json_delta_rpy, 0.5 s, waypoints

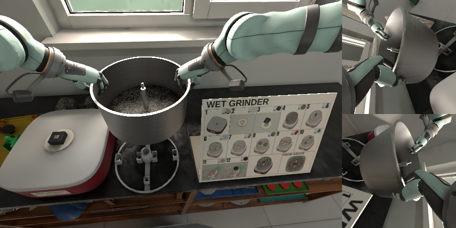R 512 -89 271, 34 -6 -94, 17 99 0, 0, tips 13 33 104, 17 43 104, 3 47 105. L 510 174 271, 34 6 -94, -18 98 0, 0, tips 13 -34 104, 18 -43 105, 4 -46 105. Base. Camera 164 -7 558, 65 -7 -76, -8 -100 1

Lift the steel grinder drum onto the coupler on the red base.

{"right": {"position": {"x": -62.2, "y": 33.2, "z": 16.4}, "rotation": {"roll": 0.0, "pitch": 0.1, "yaw": -0.2}, "thumb": {"thumb_x": 7.7, "thumb_y": 42.9, "thumb_z": -33.8}, "index": {"index_x": -1.8, "index_y": -26.7, "index_z": -18.9}, "middle": {"middle_x": 1.3, "middle_y": -17.3, "middle_z": -10.2}}, "left": {"position": {"x": -62.4, "y": 32.1, "z": 16.0}, "rotation": {"roll": 0.0, "pitch": 0.1, "yaw": -0.4}, "thumb": {"thumb_x": 8.0, "thumb_y": -44.5, "thumb_z": -34.9}, "index": {"index_x": -2.8, "index_y": 28.3, "index_z": -19.9}, "middle": {"middle_x": 0.0, "middle_y": 18.0, "middle_z": -12.0}}, "base": {"forward": 0.0, "left": -0.2, "turn_left": 0.0}}
